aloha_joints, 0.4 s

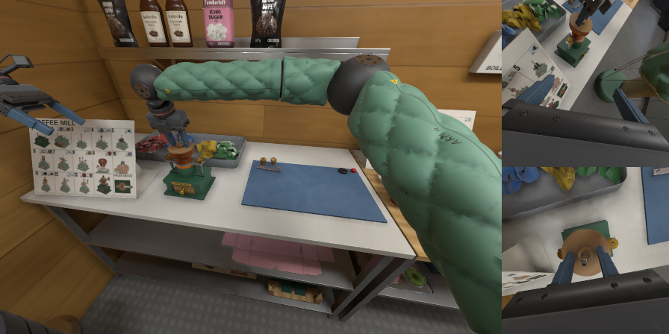R joints 108 -9 -90 87 -88 89 -86, 615 392 211, 26 0 -97, 5 -100 1, 42. L joints 91 105 -67 109 138 -92 -47, 471 635 311, 19 -67 -72, -89 -42 16, 110. Torso joints 481. Camera 144 28 487, 80 18 -58, 22 -98 1
[1.587, 1.831, -1.169, 1.903, 2.404, -1.614, -0.816, 1.00, 1.886, -0.165, -1.569, 1.519, -1.529, 1.557, -1.502, 0.38, 0.481]

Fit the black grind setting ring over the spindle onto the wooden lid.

[1.587, 1.831, -1.168, 1.905, 2.404, -1.614, -0.815, 1.00, 1.926, -0.153, -1.528, 1.543, -1.491, 1.595, -1.484, 0.38, 0.481]
